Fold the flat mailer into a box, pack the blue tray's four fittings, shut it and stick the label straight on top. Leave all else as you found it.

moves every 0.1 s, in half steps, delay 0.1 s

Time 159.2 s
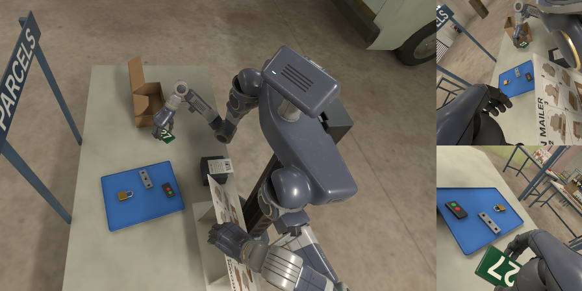C553 R477747444501600492431495427050t515513625i524578626m506578625r490542556l478542551e549743449 L540684301500600500565500424061t515491624i521415625m504415625r487415622l473413609e610684266

R503494608500520500500
R500494607500520500500
R493496607503522501500
R488498606503522501500
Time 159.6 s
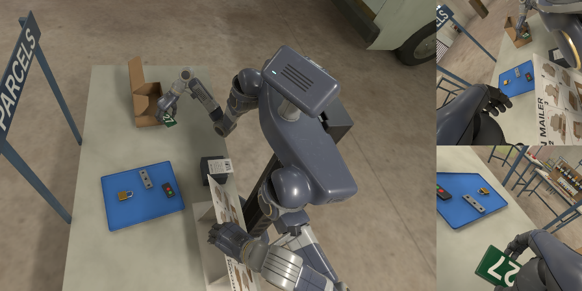C553 R477745467500600492421495438049t515513625i524578626m506578625r490542556l478542551e548741457 L540684301500600500565500424061t515491624i521415625m504415625r487415622l473413609e609684266

R478500602503522501500
R471502602504522499500e486474552
R462506599504520499500
R454508594504520499500
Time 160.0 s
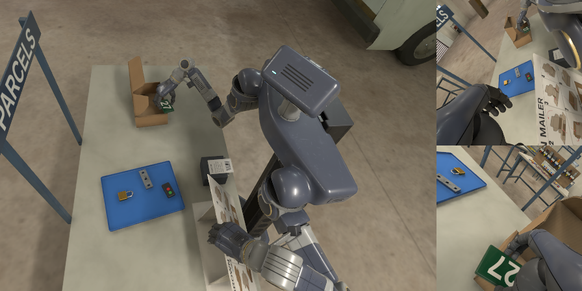C553 R472746490499600494412496452049t515513625i524578626m506578625r490542556l478542551e545736467 L540684301500600500565500424061t515491624i521415625m504415625r487415622l473413609e609684266

R444508586504520499500
R436508582504518499500
R432510575507516500500
R432512568507514500500
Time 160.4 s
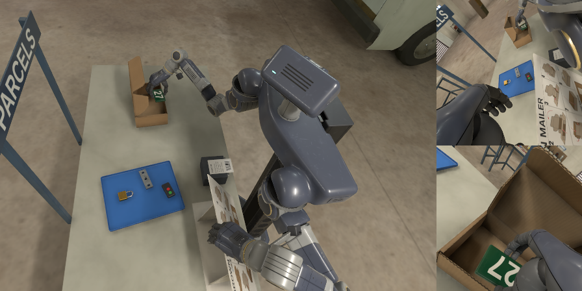C553 R459749509500600497406498465049t515513625i524578626m506578625r490542556l478542551e538728478 L540684301500600500565500424061t515491624i521415625m504415625r487415622l473413609e610684266

R443510551504512499500
R458506534503508501500
R477500515503504501500
hold
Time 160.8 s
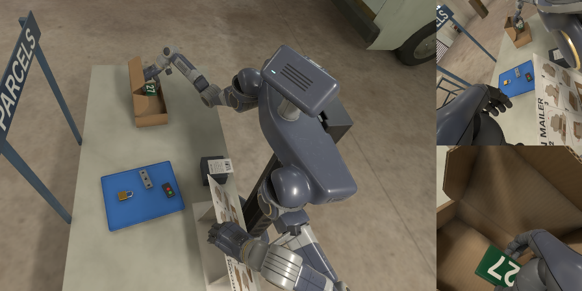C553 R448751520500600499404500472049t515513625i524578626m506578625r490542556l478542551e529719483 L540684301500600500565500424061t515491624i521415625m504415625r487415622l473413609e610684266

hold
hold
hold
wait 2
R503498498
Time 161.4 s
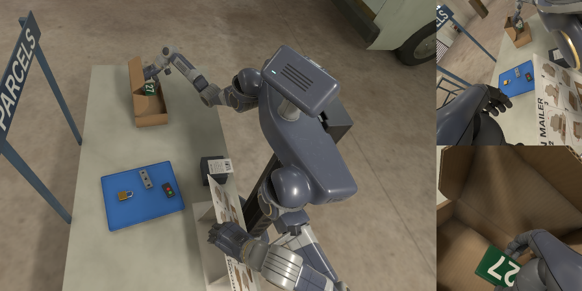C553 R447751520500600500404500472049t515513625i524578626m506578625r490542556l478542551e529719484 L540684301500600500565500424061t515491624i521415625m504415625r487415622l473413609e610684266

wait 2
R502498499
hold
R499510498
R495530496
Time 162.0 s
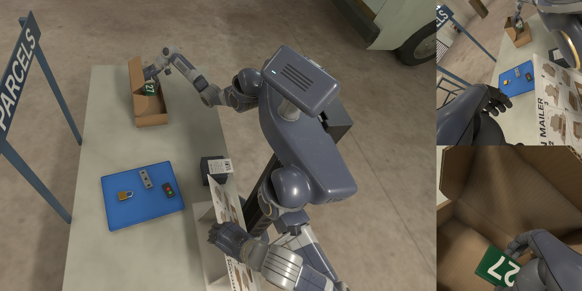C553 R448751519500600500404500472049t515513625i524578626m506578625r490542556l478542551e529719483 L540684301500600500565500424061t515491624i521415625m504415625r487415622l473413609e610684266

R493548497
R493560497
R496562498
R499558498
